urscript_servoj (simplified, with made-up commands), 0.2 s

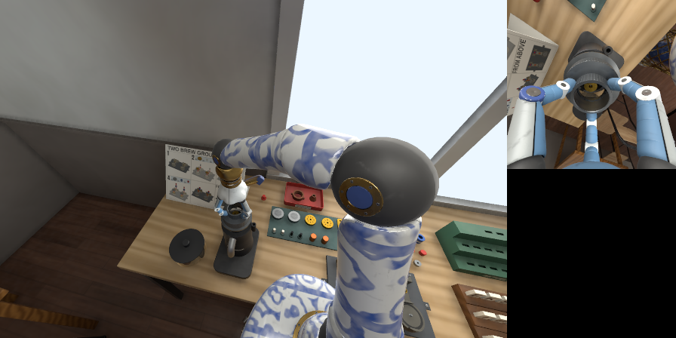R joints -21 19 33 107 -13 57 -125, 344 312 292, 1 0 -100, -100 -8 -1, 53, tips 0 -34 146, 30 17 146, -29 17 146. Torso joints 579. Base. Camera 19 170 845, 68 16 -71, 23 -97 0
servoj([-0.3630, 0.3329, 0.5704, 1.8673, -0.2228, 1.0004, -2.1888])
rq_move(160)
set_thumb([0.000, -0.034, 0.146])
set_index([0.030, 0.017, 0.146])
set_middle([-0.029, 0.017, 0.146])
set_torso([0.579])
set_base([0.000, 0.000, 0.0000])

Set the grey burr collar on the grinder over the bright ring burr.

servoj([-0.3672, 0.3398, 0.5691, 1.8696, -0.2277, 0.9923, -2.1825])
rq_move(187)
set_thumb([0.000, -0.013, 0.138])
set_index([0.004, 0.001, 0.133])
set_middle([-0.004, 0.001, 0.134])
